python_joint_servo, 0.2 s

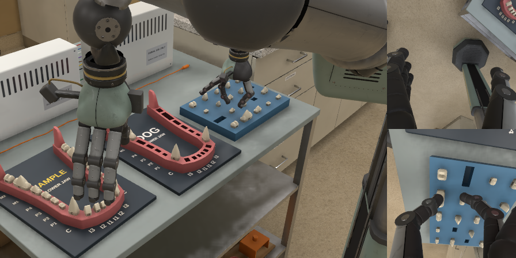R joints 37 86 -81 112 -49 -18 127, 290 -465 105, 0 0 -100, 95 -31 0, 26, tips 0 -23 145, 23 102 129, 0 21 147, -23 102 129. L joints 133 60 -129 126 -78 17 -119, 425 317 403, 0 0 -100, 0 -100 0, 126, tips 0 76 145, 23 -74 147, 0 -74 147, -23 -74 147. Torso joints 903. Base. Camera 203 929 882, 13 -83 -54, -98 -18 5
right.servo_j([0.648, 1.508, -1.420, 1.960, -0.856, -0.320, 2.218])
right.gripper.move(0.026)
right.move_thumb(0.000, -0.023, 0.145)
right.move_index(0.023, 0.102, 0.129)
right.move_middle(0.000, 0.021, 0.147)
right.move_ring(-0.023, 0.102, 0.129)
left.servo_j([2.322, 1.040, -2.244, 2.192, -1.363, 0.288, -2.083])
left.gripper.move(0.126)
left.move_thumb(0.000, 0.076, 0.145)
left.move_index(0.023, -0.074, 0.147)
left.move_middle(0.000, -0.074, 0.147)
left.move_ring(-0.023, -0.074, 0.147)
torso.move(0.903)
base.move(0.000, 0.000, 0.000)

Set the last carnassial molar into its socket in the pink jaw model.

right.servo_j([0.596, 1.573, -1.451, 1.971, -0.761, -0.299, 2.304])
left.servo_j([2.321, 1.039, -2.244, 2.191, -1.363, 0.288, -2.083])
